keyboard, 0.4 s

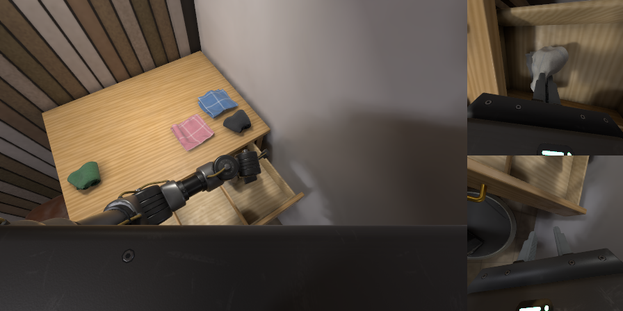R 193 729 79, 1 84 54, 45 -48 75, 34. L 42 775 344, -1 95 33, 36 31 -88, 2. Base. Head 0 62. Camera 1577, 0 88 47, 100 0 0

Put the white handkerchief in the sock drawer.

L> d9 s6 k1 q1 l1 x2
